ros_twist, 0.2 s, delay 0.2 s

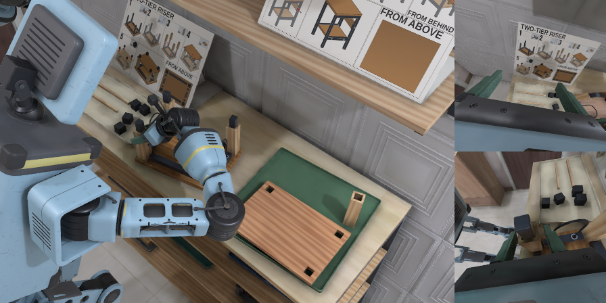R 416 -46 116, -20 74 -65, 97 25 -1, 54. L 489 341 351, 76 0 -65, -1 -100 -1, 110. Base. Camera -161 -914 1158, 50 45 -74, 67 -74 1

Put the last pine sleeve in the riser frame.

right_twist: {linear: {x: 0.016, y: -0.075, z: 0.172}, angular: {x: 0.00, y: 0.00, z: -0.15}}
right_gripper: {position: 0.054}
left_twist: {linear: {x: 0.000, y: 0.000, z: 0.000}, angular: {x: 0.00, y: 0.00, z: 0.00}}
left_gripper: {position: 0.110}
cmd_vel: {linear: {x: 0.000, y: 0.000}, angular: {z: 0.00}}
